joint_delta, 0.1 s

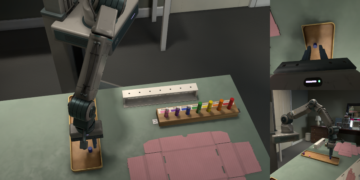R joints 53 60 -27 81 33 47 -31, 275 -563 48, 0 0 -100, -86 -50 0, 28. Torso joints 556. Base. Camera 659 -1086 1091, -24 61 -76, 93 37 0

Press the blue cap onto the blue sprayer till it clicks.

R500499500502500499499500 B500500500
